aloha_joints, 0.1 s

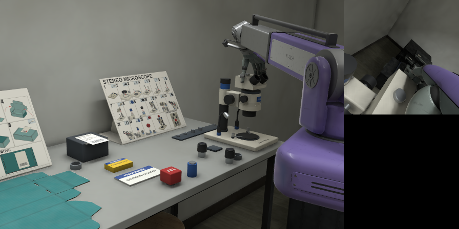R joints 49 95 260 -29 -73 54, 526 -668 283, 0 2 -100, -18 -98 -2, 93, tips 15 -11 121, 21 110 114, 4 107 122, -12 108 118, -28 101 99. Torso joints 700. Base. Camera -58 901 530, 51 -82 -24, -85 -53 3
[0.859, 1.661, 0.260, -0.505, -1.277, 0.947, 1.00, 0.015, -0.011, 0.121, 0.021, 0.110, 0.114, 0.004, 0.107, 0.122, -0.012, 0.108, 0.118, -0.028, 0.101, 0.099, 0.700, 0.000, 0.000, 0.000]

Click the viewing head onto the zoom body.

[0.859, 1.655, 0.260, -0.507, -1.274, 0.949, 0.97, 0.010, 0.010, 0.122, 0.021, 0.101, 0.117, 0.005, 0.092, 0.124, -0.011, 0.098, 0.121, -0.028, 0.099, 0.100, 0.700, 0.000, 0.000, 0.000]
